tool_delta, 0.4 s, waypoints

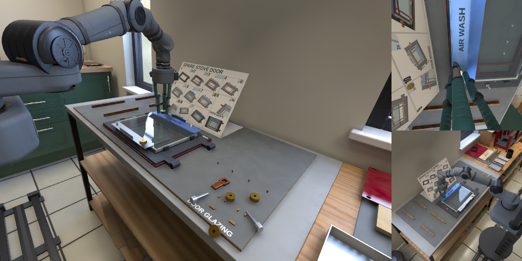R -139 320 895, 0 100 0, -5 0 -100, 32. Base. Camera 385, 3 43 90, 100 -7 0

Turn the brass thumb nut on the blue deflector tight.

R500500501500500396500 B500500500
